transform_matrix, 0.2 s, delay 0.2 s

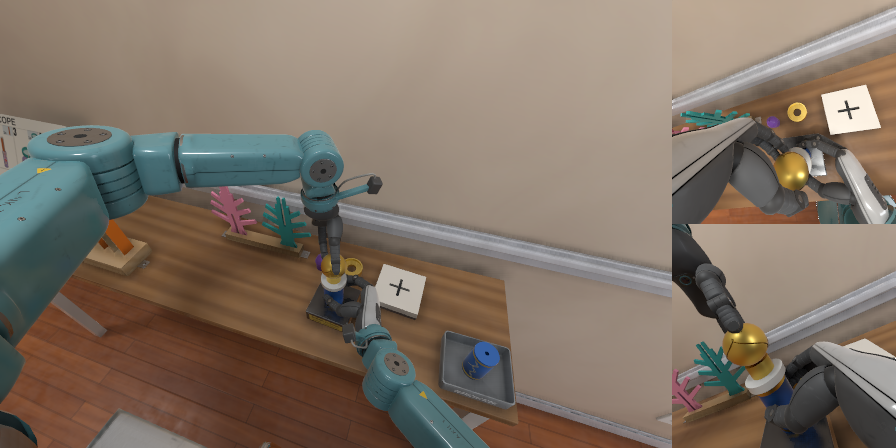R 458 132 865, 32 87 -37, 94 -34 0, 35, tips 14 23 124, 20 73 125, 4 72 125. L 463 138 956, -53 -29 -80, -70 -38 60, 57, tips 15 -11 124, 21 -83 126, 3 -82 126. Base. Camera 126 25 1422, 67 22 -71, 31 -95 0
right matrix: 0.122 0.941 0.317 0.458 0.349 -0.339 0.874 0.132 0.929 0.004 -0.370 0.865; gripper: 0.035; thumb: 0.014 0.023 0.124; index: 0.020 0.073 0.125; middle: 0.004 0.072 0.125
left matrix: 0.483 -0.699 -0.527 0.463 -0.876 -0.383 -0.294 0.138 0.004 0.604 -0.797 0.956; gripper: 0.057; thumb: 0.015 -0.011 0.124; index: 0.021 -0.083 0.126; middle: 0.003 -0.082 0.126
base: 0.000 0.000 0.000

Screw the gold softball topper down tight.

right matrix: 0.128 0.940 0.317 0.458 0.353 -0.342 0.871 0.132 0.927 0.000 -0.376 0.861; gripper: 0.020; thumb: 0.016 0.058 0.111; index: 0.020 0.046 0.117; middle: 0.004 0.059 0.121
left matrix: 0.994 -0.084 -0.065 0.461 -0.106 -0.795 -0.597 0.142 -0.002 0.600 -0.800 0.956; gripper: 0.054; thumb: 0.016 -0.014 0.125; index: 0.021 -0.082 0.126; middle: 0.004 -0.080 0.126
